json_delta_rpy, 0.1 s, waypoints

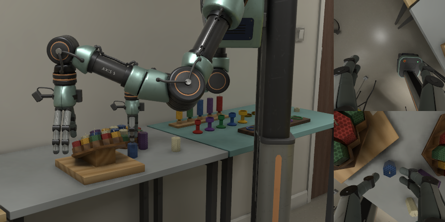R 388 -217 86, 0 -1 -100, 6 -100 1, 44, tips 0 -31 146, 12 30 147, -12 30 147. L 497 411 248, 0 0 -100, 0 -100 0, 126, tips 0 75 145, 12 -74 147, -12 -74 147. Base. Camera 206 1664 608, 3 -98 -22, -100 -3 1

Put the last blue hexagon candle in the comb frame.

{"right": {"position": {"x": 0.0, "y": 0.0, "z": -2.0}, "rotation": {"roll": 0.1, "pitch": 0.1, "yaw": 0.4}, "index": {"index_x": 0.0, "index_y": -0.9, "index_z": -0.1}, "middle": {"middle_x": 0.0, "middle_y": -0.9, "middle_z": -0.1}}, "left": {"position": {"x": -0.5, "y": -0.4, "z": 0.3}, "rotation": {"roll": 0.0, "pitch": -0.1, "yaw": 0.0}}, "base": {"forward": 0.2, "left": -0.1, "turn_left": 0.0}}
